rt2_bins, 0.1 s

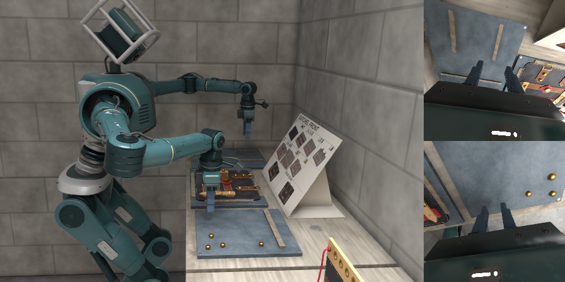R 351 -303 56, 0 1 -100, 0 -100 -1, 28. L 548 279 129, 0 -1 -100, 0 -100 1, 48. Base. Camera 289 -1296 539, 6 96 -27, 100 -6 2

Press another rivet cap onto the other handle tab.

0 128 111 126 128 127 128 191 128 128 128 128 128 128 143 128 128 128
